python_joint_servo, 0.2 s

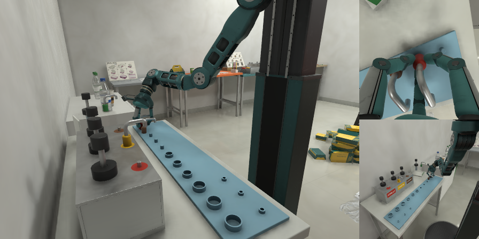R joints 56 28 68 46 -89 86, 431 -350 40, 18 -7 -98, -79 -60 -10, 18, tips 0 -17 152, 16 9 152, -15 9 152. Torso joints 698. Base. Camera 661 612 376, -40 -86 -31, -90 43 -4
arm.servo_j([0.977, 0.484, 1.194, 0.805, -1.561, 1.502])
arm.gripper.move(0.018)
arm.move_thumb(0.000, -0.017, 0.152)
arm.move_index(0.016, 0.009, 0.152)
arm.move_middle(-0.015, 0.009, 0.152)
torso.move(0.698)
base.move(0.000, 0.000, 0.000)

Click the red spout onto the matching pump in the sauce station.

arm.servo_j([0.971, 0.483, 1.327, 0.807, -1.649, 1.601])
arm.gripper.move(0.004)
arm.move_thumb(0.000, -0.007, 0.148)
arm.move_index(0.003, 0.003, 0.145)
arm.move_middle(-0.004, 0.002, 0.146)
